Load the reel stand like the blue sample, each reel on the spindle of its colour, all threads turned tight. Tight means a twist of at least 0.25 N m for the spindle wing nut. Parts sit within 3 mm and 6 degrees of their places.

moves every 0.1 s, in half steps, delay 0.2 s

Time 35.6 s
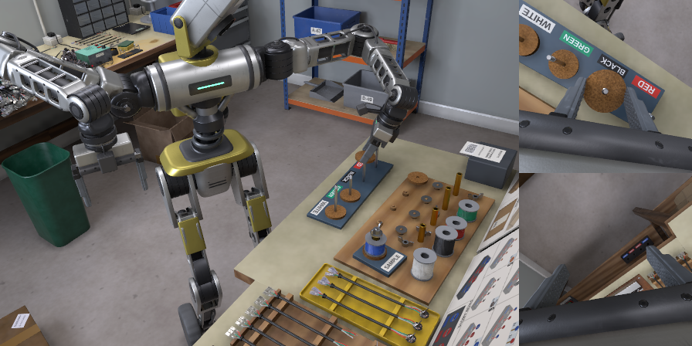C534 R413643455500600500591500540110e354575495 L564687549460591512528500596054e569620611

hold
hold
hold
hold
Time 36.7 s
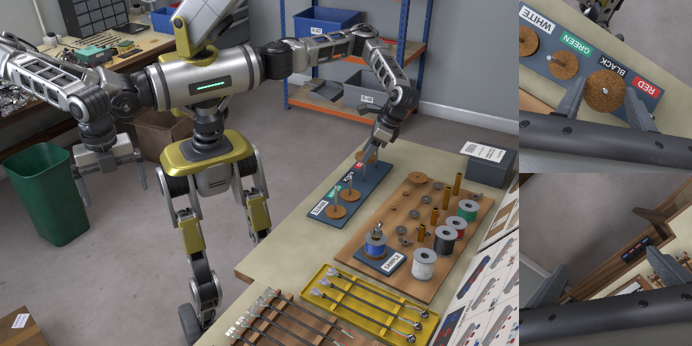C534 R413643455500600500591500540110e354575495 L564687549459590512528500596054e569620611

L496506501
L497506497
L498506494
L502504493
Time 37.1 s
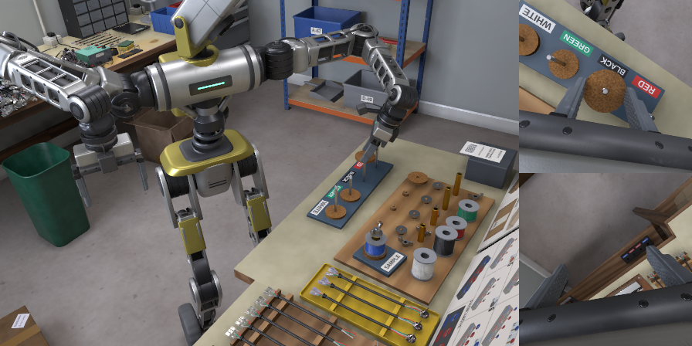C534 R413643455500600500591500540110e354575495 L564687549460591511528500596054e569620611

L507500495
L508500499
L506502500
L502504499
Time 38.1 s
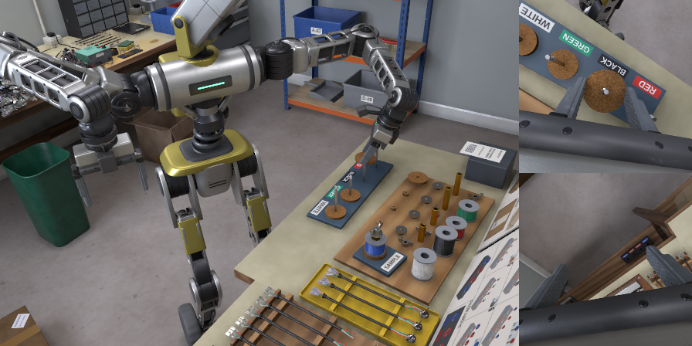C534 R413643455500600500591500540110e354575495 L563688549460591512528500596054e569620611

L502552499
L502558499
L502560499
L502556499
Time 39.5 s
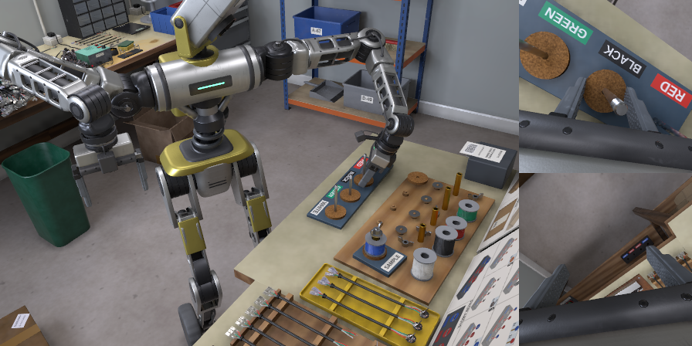C534 R413643455500600500591500540110e354575495 L564708549460591512528500596054e572622604

hold
hold
L500500500
L504496500
L516484498
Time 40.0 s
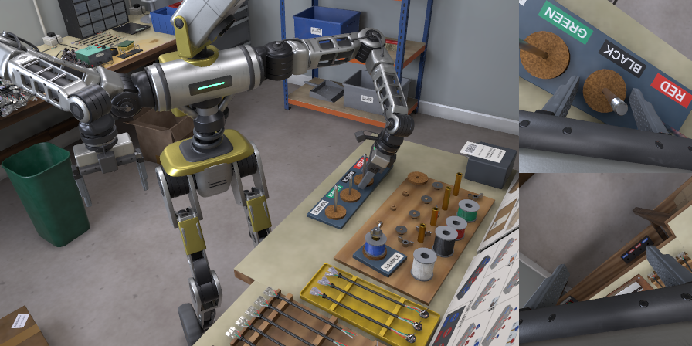C534 R413643455500600500591500540110e354575495 L564708549460591512528500596072e572622604

L539476496
L567476496
L590478493
L600482493
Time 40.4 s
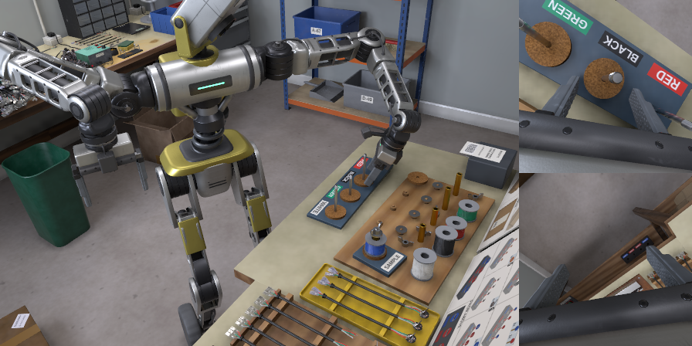C534 R413643455500600500591500540110e354575495 L570705549460591512528500596072e572622604

L600486493499500498500
L597490495
L586494495
L564502494
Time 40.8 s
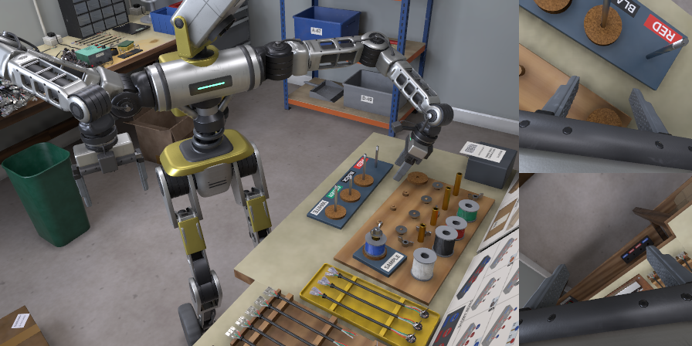C534 R413643455500600500591500540110e354575495 L591701547460591511528500596072e575623597

L539506496
L517504500
L504502500
hold
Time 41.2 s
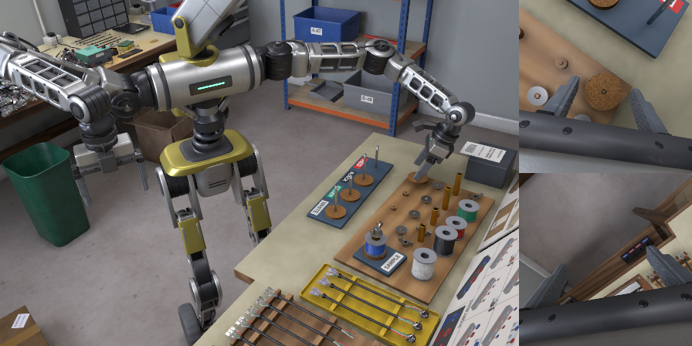C534 R413643455500600500591500540110e354575495 L603701546460591511528500596072e576625587

hold
L502514499
L502526499
L502528499
L500522500
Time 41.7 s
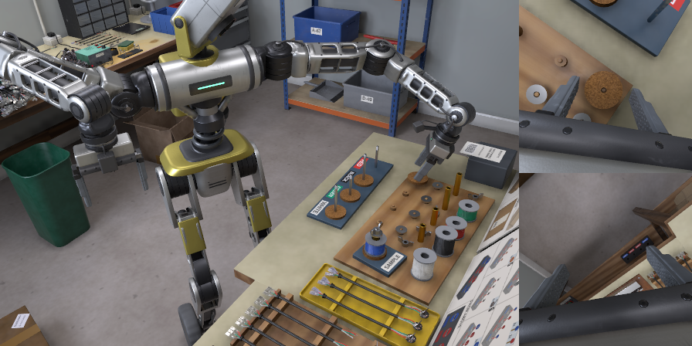C534 R413643455500600500591500540110e354575495 L604702546461591511528500596072e576625586

L500512500
hold
hold
hold
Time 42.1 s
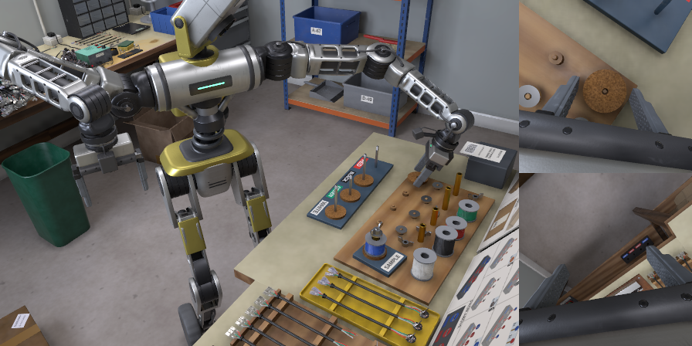C534 R413643455500600500591500540110e354575495 L604707546461591511528500596072e577627584

L500500500499500498460
L500500500499500498460
L500500500500500500460
L500500500500500500490
L500500500500500500490
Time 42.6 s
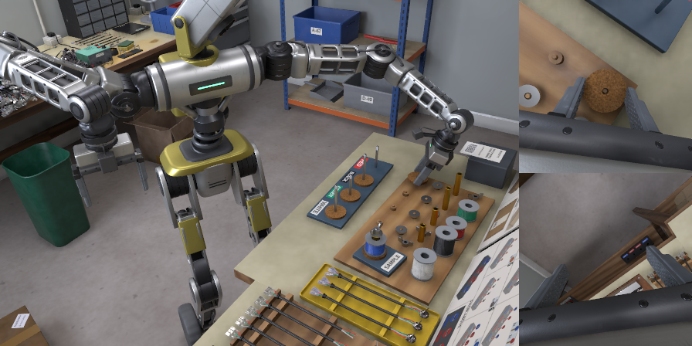C534 R413643455500600500591500540110e354575495 L604707546462592511528500596054e576627585

L500500500500500500490
L500492500
L500480500
L491466505
L481456516
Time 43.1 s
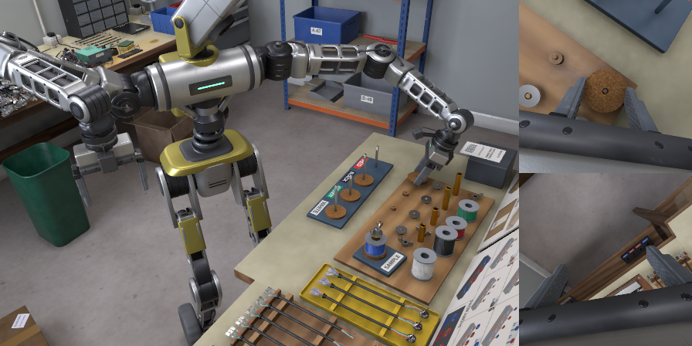C534 R413643455500600500591500540110e354575495 L604706546461592511528500596054e576627585

L464448529
L446446544
L434448551
L429452555
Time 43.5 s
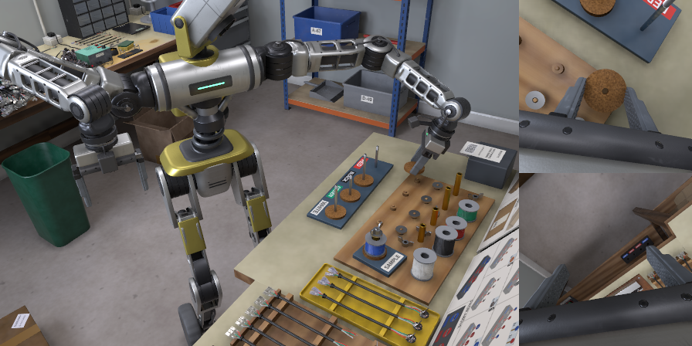C534 R413643455500600500591500540110e354575495 L600697550462592511528500596054e575623594

L427460556e460494584
Re500506500 L429466555e457500577
L446482542e464498557
L469506525e484496525
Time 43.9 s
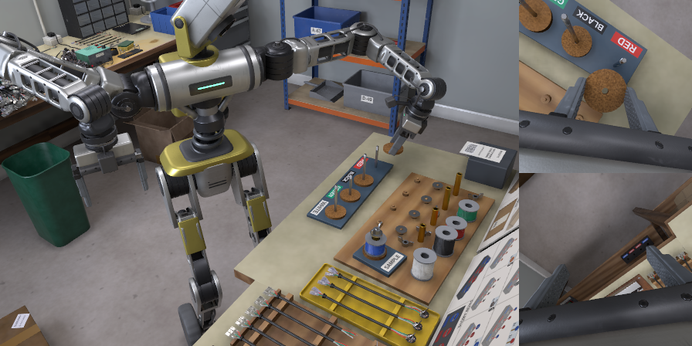C534 R413643455500600500591500540110e354575495 L585687561462592511528500596054e567620614

L487518511e496498506
L497510503501500502500e502500499
Le502502499
hold
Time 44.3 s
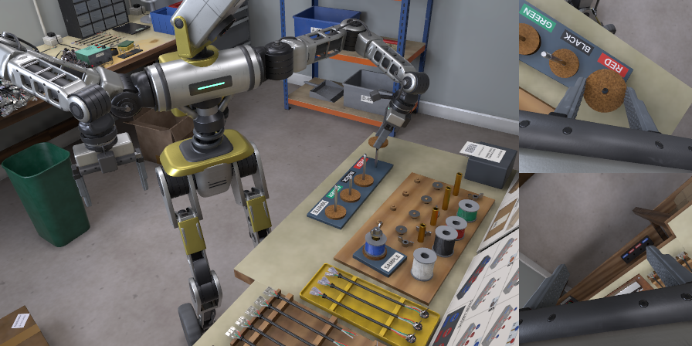C534 R413643455500600500591500540110e354575495 L577686568461592511528500596054e562619622

hold
L500502500
L499508498
L499512498
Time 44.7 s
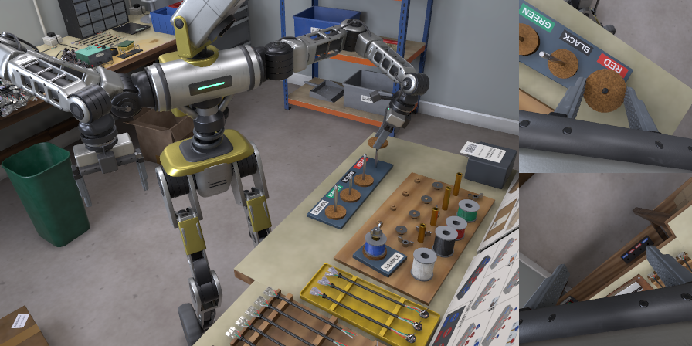C534 R413643455500600500591500540110e354575495 L577687568461591511528500596054e562619622

L500512500
L500510500
L500510500
L500512500
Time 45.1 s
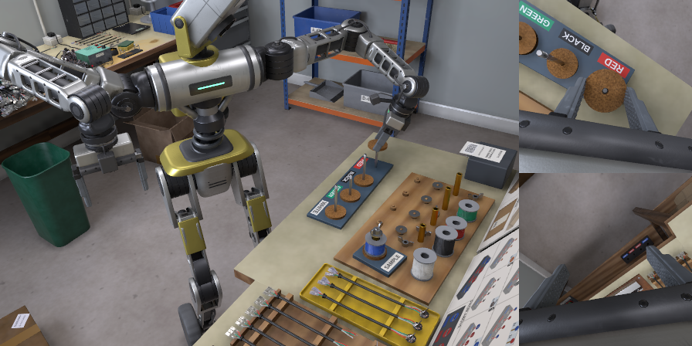C534 R413643455500600500591500540110e354575495 L576689568461591511528500596054e563619621

L500512500
L500510500
L502510499
L504508500
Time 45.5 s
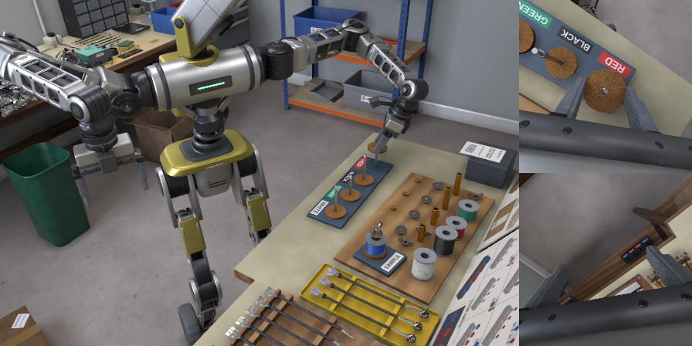C534 R413643455500600500591500540110e354575495 L577691568461591511528500596054e563619621

L503504501
L500504504
L497504503
L496504501
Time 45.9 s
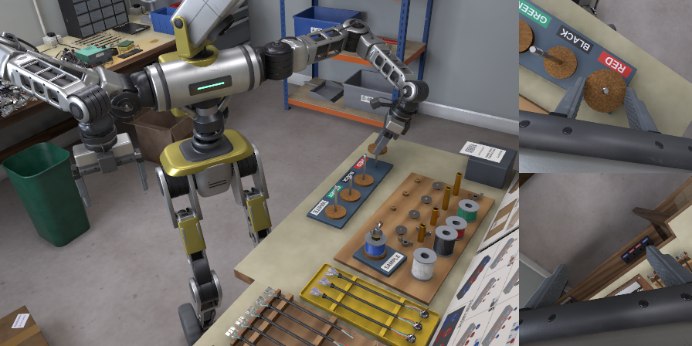C534 R413643455500600500591500540110e354575495 L577692568461591511528500596054e564619620

L497502497
L499500496
L500500496
hold
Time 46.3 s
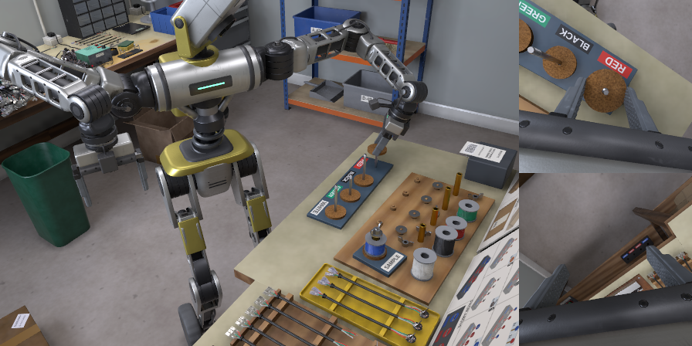C534 R413643455500600500591500540110e354575495 L576693568461591512528500596054e563619620

L504498499
L504500499
L500504500
hold
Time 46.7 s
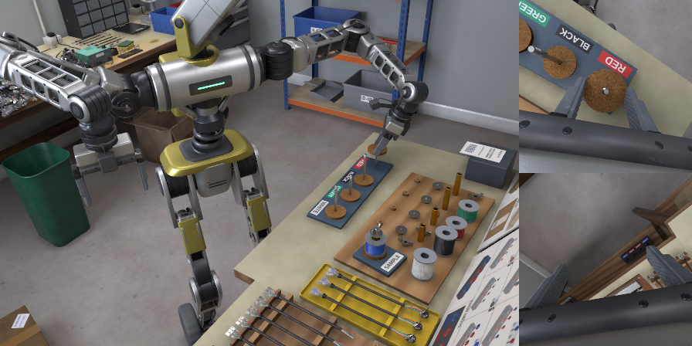C534 R413643455500600500591500540110e354575495 L577693568461591512528500596054e564619620

hold
hold
L500514500
L500528500
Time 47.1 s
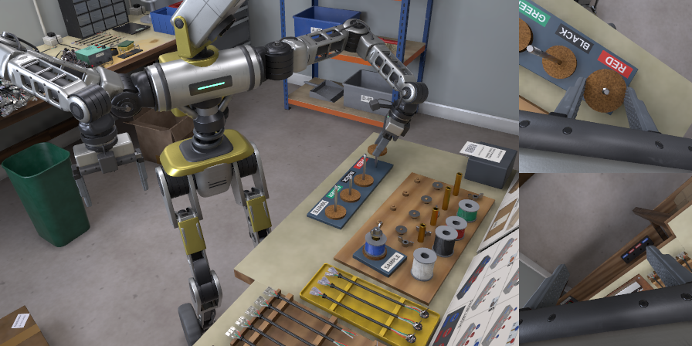C534 R413643455500600500591500540110e354575495 L577693568461591511528500596054e564619620

L500540500
L500546500
L500546500
L500542500
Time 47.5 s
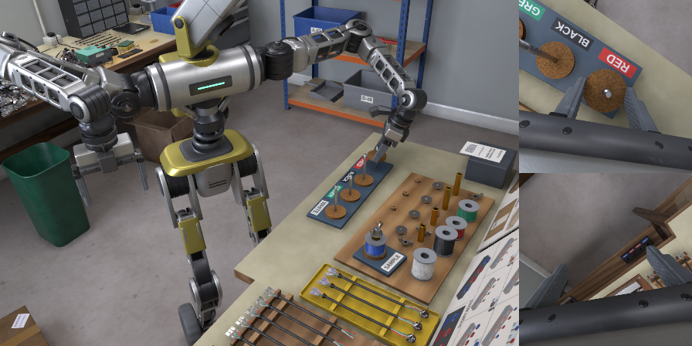C534 R413643455500600500591500540110e354575495 L576700568461591511528500596054e565619618

L500530500
L500520500
L500510500
hold
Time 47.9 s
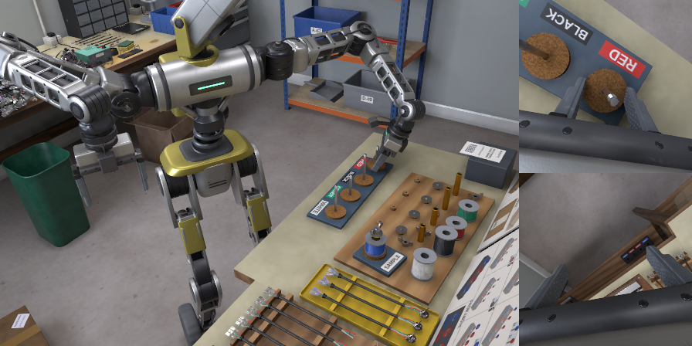C534 R413643455500600500591500540110e354575495 L577708568461591511528500596054e567620615

hold
L500500500500500500518
hold
hold
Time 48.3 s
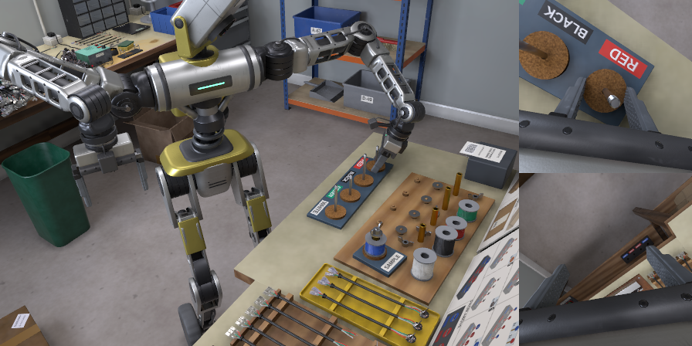C534 R413643455500600500591500540110e354575495 L577709568461591511528500596059e567620614

hold
L507492495499500498500
L516478487499500496500
L536468471497500493500
L557466454497500486500
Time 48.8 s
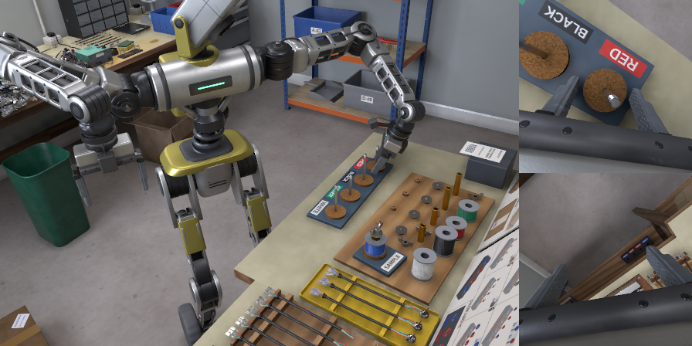C534 R413643455500600500591500540110e354575495 L577708567461592511528500596072e567620614

L574466441495500482500
L581466437495500481500
L582468436495500481500
L581470437495500481500
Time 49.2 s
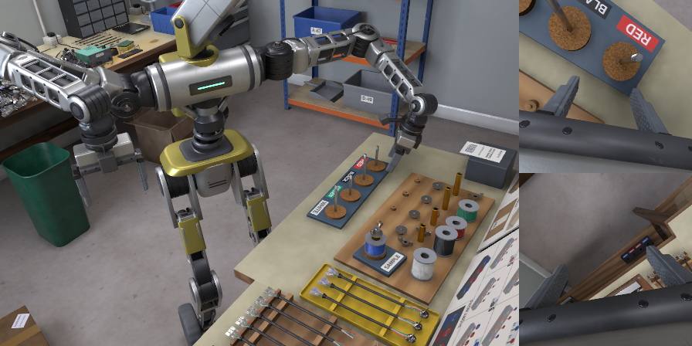C534 R413643455500600500591500540110e354575495 L586702560468594509528500596072e570620610

L582470436495500481500
L582470436495500481500e519496437
L581474437495500481500e517494433
L579478439495500481500e514496430
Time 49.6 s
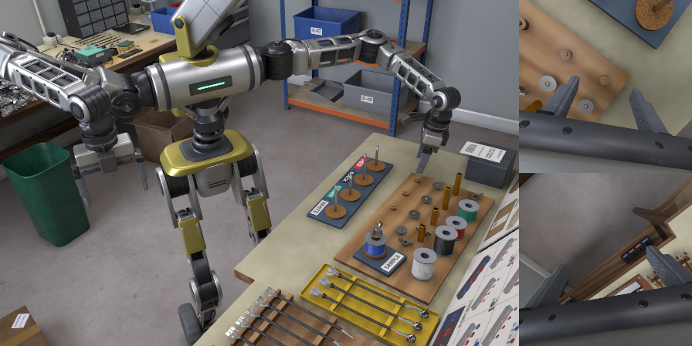C534 R413643455500600500591500540110e354575495 L606694544484599505528500596072e574621598

L568484448495500482500e508498439
L551490461495500487500
L530498478497500493500
L512502491
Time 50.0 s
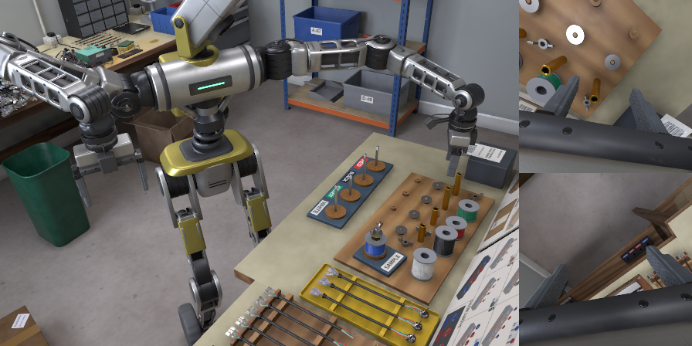C534 R413643455500600500591500540110e354575495 L623689531497600501528500596072e577620583

hold
hold
L502518499500500500460
L502538499500500500460
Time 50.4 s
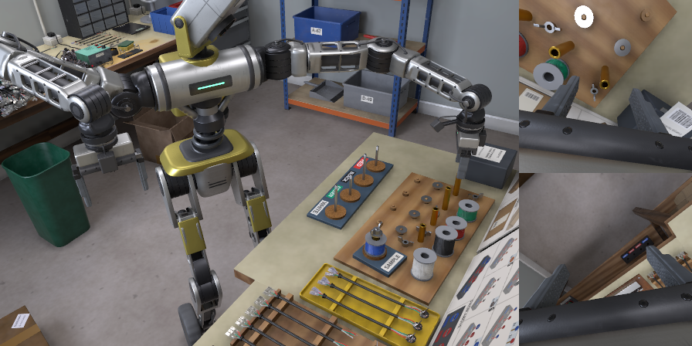C534 R413643455500600500591500540110e354575495 L627688528500600500528500596072e577621579

L501552497500500500472
L499554498
L500544500
L500530500
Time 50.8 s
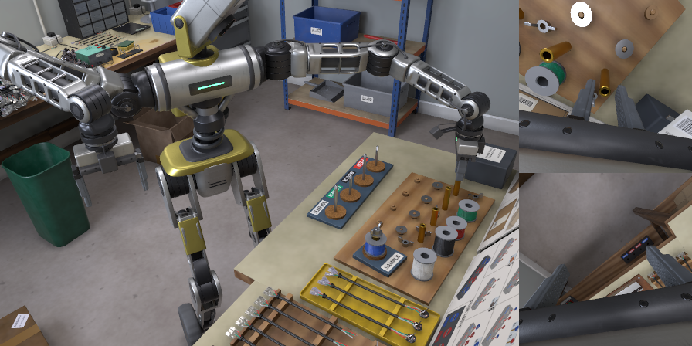C534 R413643455500600500591500540110e354575495 L627695528500600500528500596029e577623577

L500516500499500498500
hold
hold
hold
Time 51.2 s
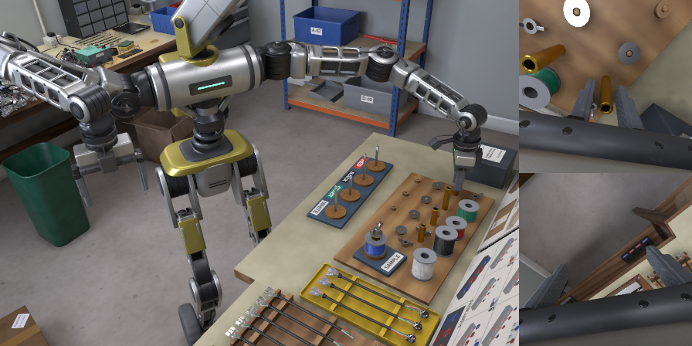C534 R413643455500600500591500540110e354575495 L627703528500600500528500596029e577626575

L500498500500500500470
hold
L500500500
hold
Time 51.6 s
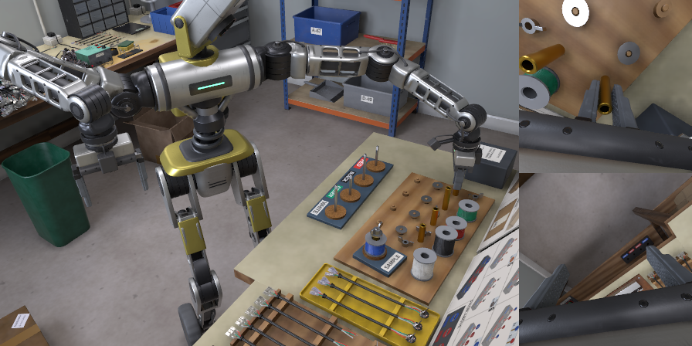C534 R413643455500600500591500540110e354575495 L627702528501600500528500596014e577625576

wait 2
L499496498
L499478498
L496460501
L474454510
L447458518
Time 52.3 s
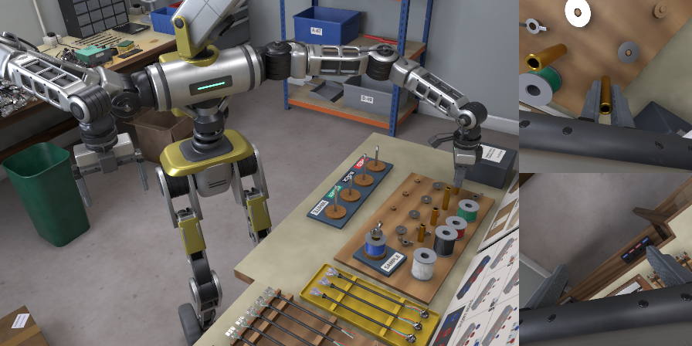C534 R413643455500600500591500540110e354575495 L627700528501600500528500596014e577625576

L423458528
L407458532
L401458532
L401460532
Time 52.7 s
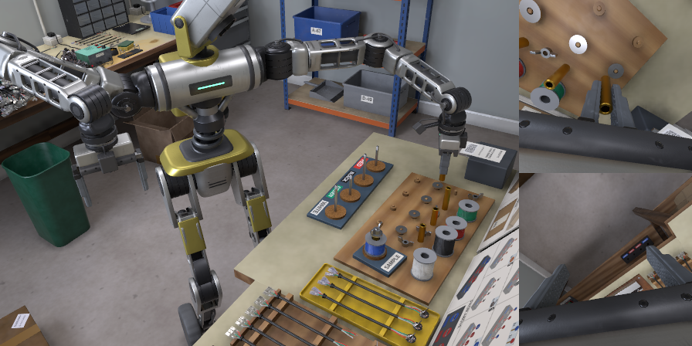C534 R413643455500600500591500540110e354575495 L614690532501600500528500596014e576621590

L401462532
L399462533
L400462535
L400464535e471510548
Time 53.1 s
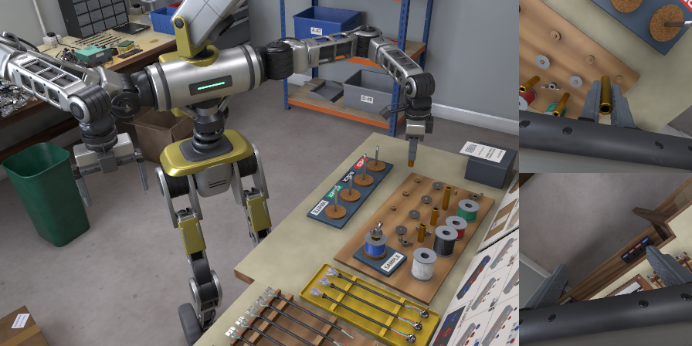C534 R413643455500600500591500540110e354575495 L593681539501600499527500596014e571620607

L401468532e474514542
L409476531
L435494521
L464512512
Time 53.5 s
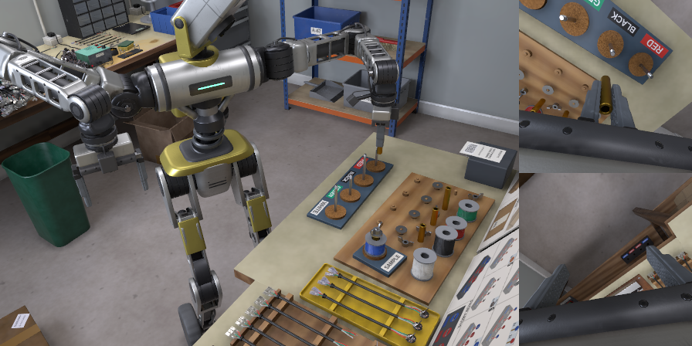C534 R413643455500600500591500540110e354576495 L571674547501600499527500596014e565622618

L486514503
hold
hold
hold
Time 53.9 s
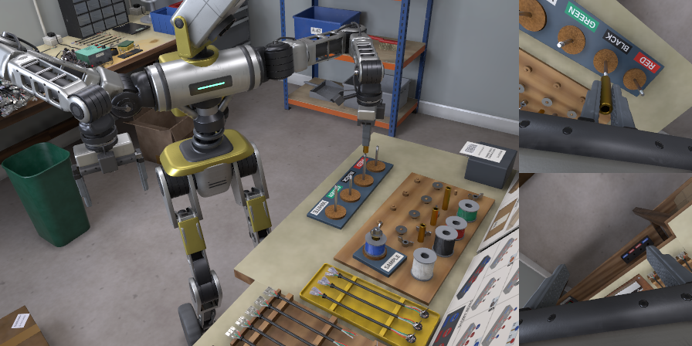C534 R413643455500600500591500540110e354575495 L564675549500600500527500596014e563622621

L498504501
L499508503
L499508503
L500506500
L500506500
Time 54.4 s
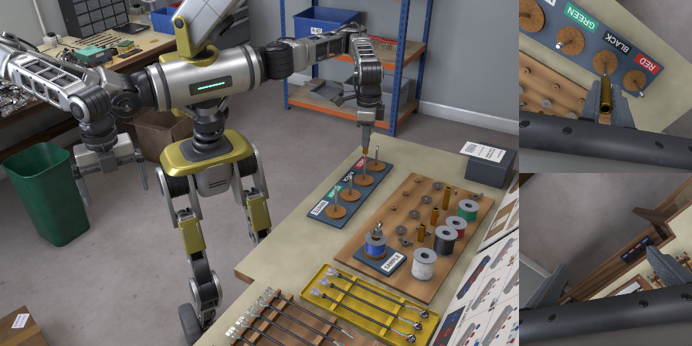C534 R413643455500600500591500540110e354575495 L564677549500600500527500596014e563622621

L500506500
L500504500
hold
hold
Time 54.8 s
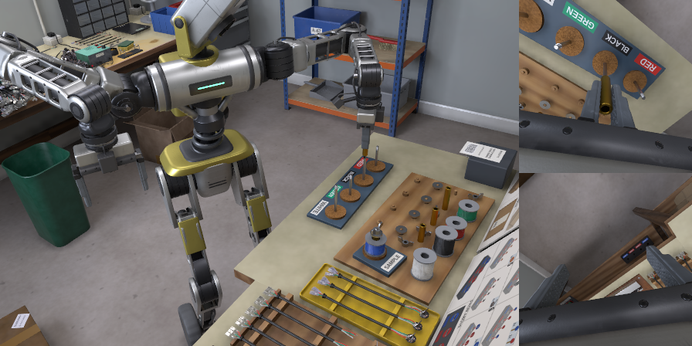C534 R413643455500600500591500540110e354575495 L564678549500600500528500596014e563622622

L500514500
L500530500
L500542500
L500548500
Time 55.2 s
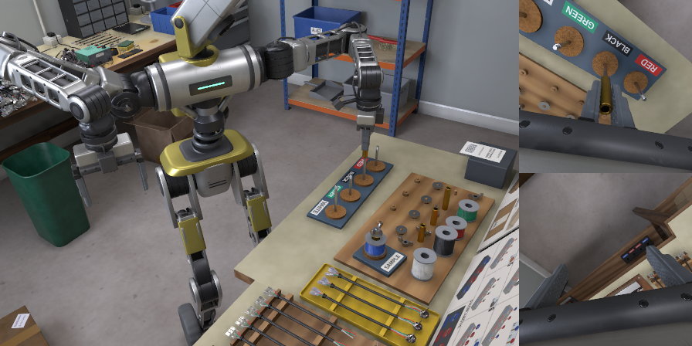C534 R413643455500600500591500540110e354575495 L564680549500600500528500596014e563622621

L500550500
L500550500
L500548500
L500544500
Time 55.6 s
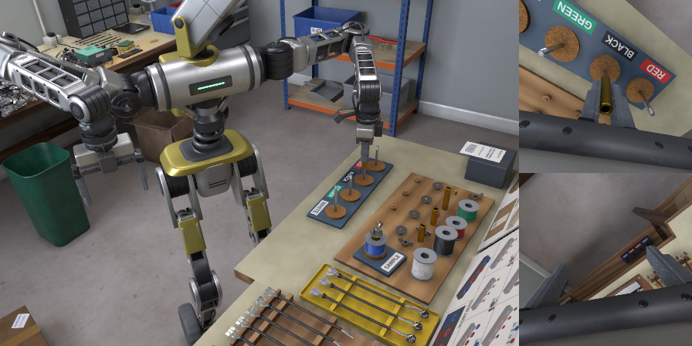C534 R413643455500600500591500540110e354575495 L564691549500600500527500596014e564621620

L500532500
L500520500
L500510500
hold
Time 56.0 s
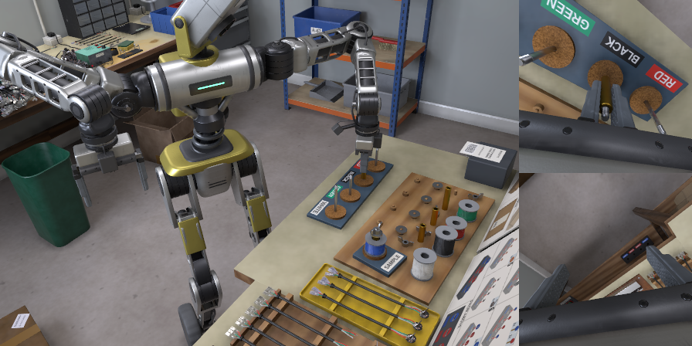C534 R413643455500600500591500540110e354575495 L564699549500600500528500596014e565620617

hold
L500500500500500500516
hold
hold
hold
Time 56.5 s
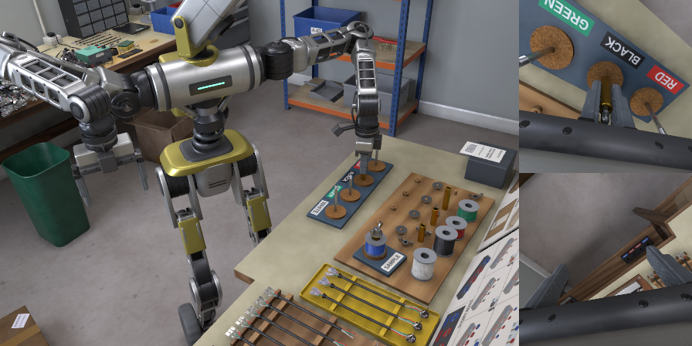C534 R413643455500600500591500540110e354575495 L564700549500600500528500596026e566620617

L505490496
L513474490
L534462476
L557458459
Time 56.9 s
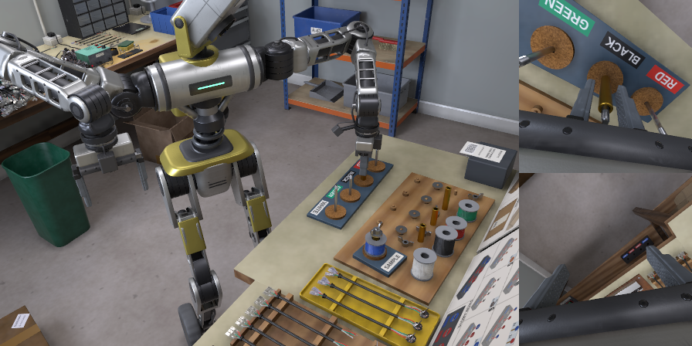C534 R413643455500600500591500540110e354575495 L564699549500600500528500596030e566620617

L575460445
L582464440
L585470437
L587474436
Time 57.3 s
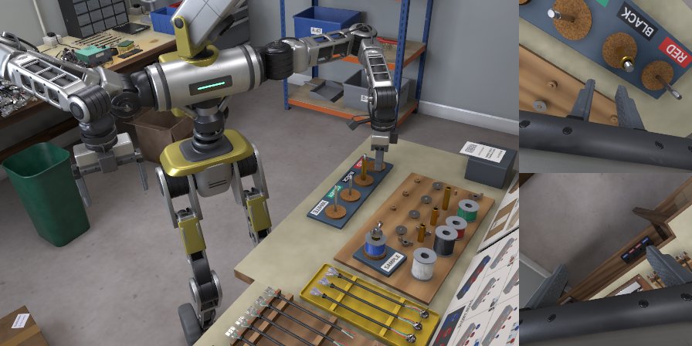C534 R413643455500600500591500540110e354575495 L576691541500600500528500596030e569620611

L587480436
Re498500501 L587484436e519488417
L585492437
L586500439
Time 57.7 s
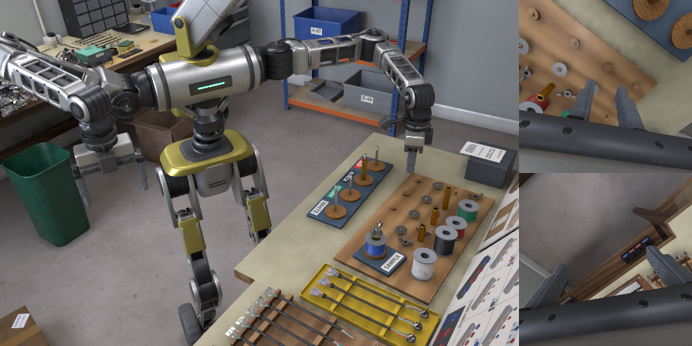C534 R413643455500600500591500540110e354575495 L594685527500600500528500596030e575620596

L569516452
L545528467
L523526487
L507514497
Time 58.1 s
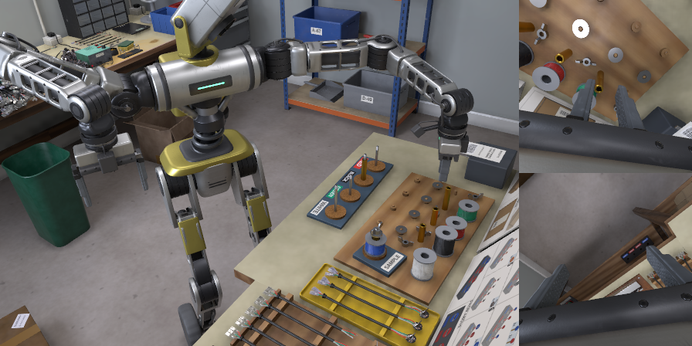C534 R413643455500600500591500540110e354575495 L612685514500600500528500596030e577619577

hold
hold
hold
L500518500
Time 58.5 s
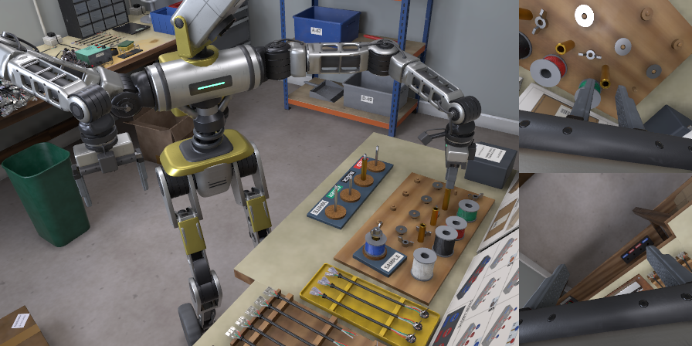C534 R413643455500600500591500540110e354575495 L614688512500600500528500596030e577620573

L500538500
L500552500
L500554500
L500544500
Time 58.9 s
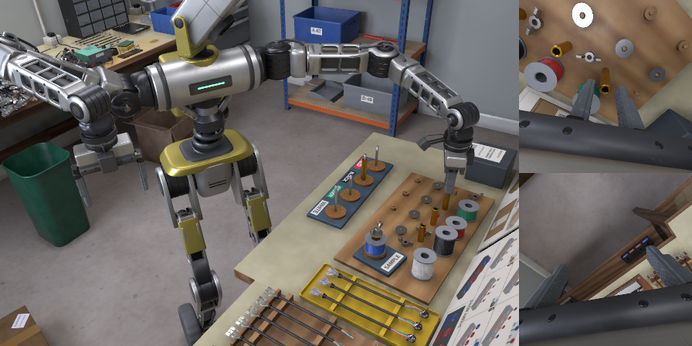C534 R413643455500600500591500540110e354575495 L614694512500600500528500596030e577621572

L500530500
L500516500
hold
hold
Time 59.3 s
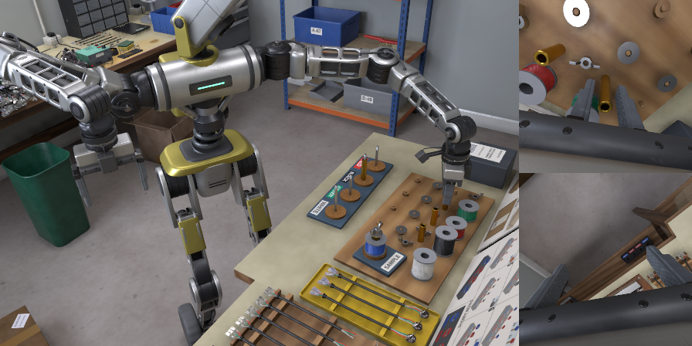C534 R413643455500600500591500540110e354575495 L615702512500600500528500596030e577625570

hold
L500498500500500500470
hold
L500500500
hold
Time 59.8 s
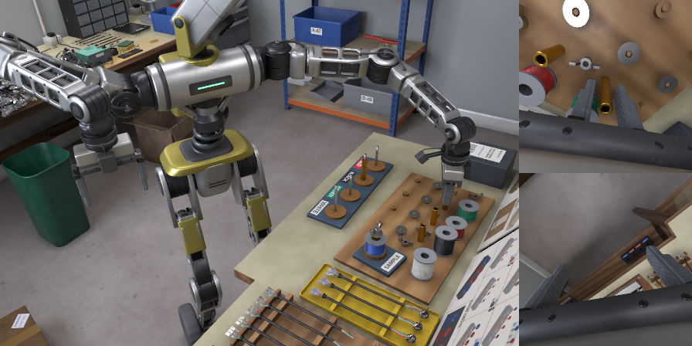C534 R413643455500600500591500540110e354575495 L614702512500600500528500596029e577625570

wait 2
L500490500
L500468500
L487452501
L463450499
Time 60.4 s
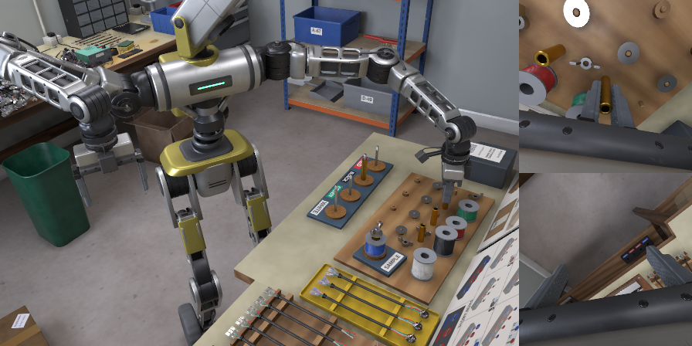C534 R413643455500600500591500540110e354575495 L614702512500600500528500596014e577625570

L437454499
L416458500
L402460502
Re500500500 L397462499e498484529
